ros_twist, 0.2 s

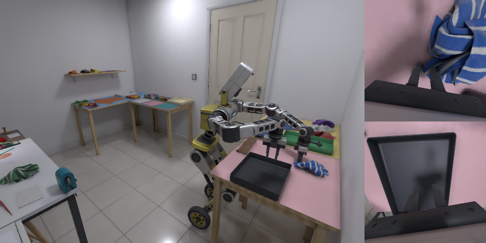R 406 -238 888, 0 0 -100, 100 2 0, 34. L 563 9 773, 0 0 -100, -1 -100 0, 24. Base. Camera 428 -1255 1429, -49 80 -34, 86 51 -2

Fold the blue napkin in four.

right_twist: {linear: {x: 0.000, y: 0.000, z: 0.000}, angular: {x: 0.00, y: 0.00, z: 0.00}}
right_gripper: {position: 0.034}
left_twist: {linear: {x: 0.002, y: -0.001, z: 0.000}, angular: {x: -0.01, y: -0.01, z: 0.01}}
left_gripper: {position: 0.018}
cmd_vel: {linear: {x: 0.000, y: 0.000}, angular: {z: 0.00}}
